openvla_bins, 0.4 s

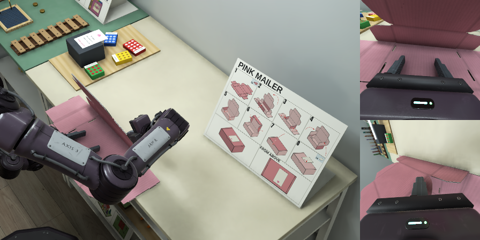R -157 46 1583, -55 4 84, 41 89 22, 0. L -313 73 1690, 74 -23 63, 63 56 -54, 80. Base. Camera 2090, 0 -69 -73

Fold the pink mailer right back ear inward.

178 136 147 140 141 135 1 128 128 128 128 128 128 184 128 128 128
